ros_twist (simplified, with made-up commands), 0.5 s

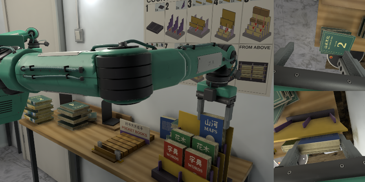R 516 -654 1017, 4 4 -100, -8 -100 -4, 82. L 442 490 1096, 1 0 -100, 0 -100 0, 110. Base. Camera -147 -945 1283, 70 67 -24, 69 -73 -1

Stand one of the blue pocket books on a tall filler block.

right_twist: {linear: {x: 0.001, y: 0.000, z: -0.028}, angular: {x: 0.01, y: 0.01, z: 0.00}}
right_gripper: {position: 0.073}
left_twist: {linear: {x: -0.001, y: 0.001, z: 0.000}, angular: {x: 0.00, y: 0.00, z: 0.00}}
left_gripper: {position: 0.110}
cmd_vel: {linear: {x: 0.000, y: 0.000}, angular: {z: 0.000}}
